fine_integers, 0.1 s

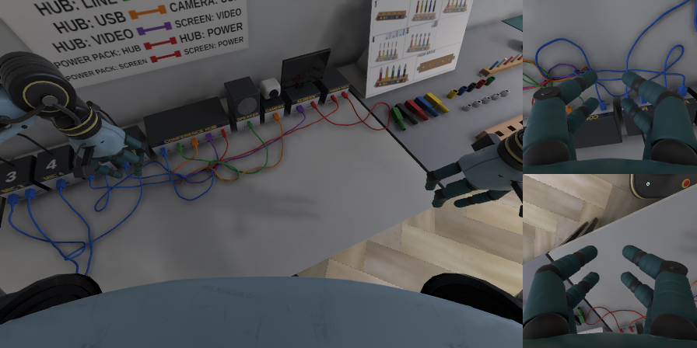R 290 -371 191, 1 0 -100, 0 100 0, 27, tips 18 -21 131, 19 22 131, -19 22 131, -19 -22 131. L 375 310 162, 2 0 -100, -15 99 0, 27, tips 18 21 131, 19 -22 132, -19 -22 131, -19 22 131. Base. Head 0 60. Camera 119 0 571, 50 0 -87, 0 -100 0
28966,-37142,19066,38,31347,64,2701,1846,-2133,13087,1857,2188,13097,-1857,2164,13065,-1857,-2157,13091,37455,31024,16163,-2410,31095,-33,2664,1837,2110,13118,1857,-2174,13161,-1857,-2214,13141,-1857,2209,13130,0,0,0,-9,10490

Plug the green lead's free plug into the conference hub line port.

28956,-37152,19073,39,31342,58,2702,1846,-2210,13075,1857,2221,13091,-1857,2159,13070,-1857,-2214,13101,32018,34935,17926,-510,31368,-34,2670,1837,2130,13123,1857,-2164,13167,-1857,-2299,13184,-1857,2276,13171,7,-2,1,-9,10471
